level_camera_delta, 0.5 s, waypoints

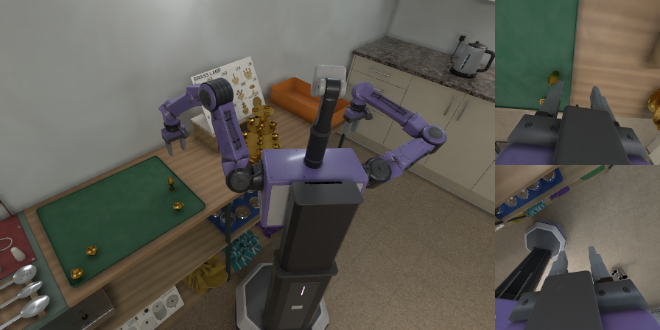R 528 803 1169, 0 100 0, 88 0 48, 42. L -290 854 1043, 1 100 1, 79 -2 61, 54. Base. Camera 1832, 3 67 74, 100 -4 0

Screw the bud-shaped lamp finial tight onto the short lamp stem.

R500500500 L471563419500474501500 B500500500
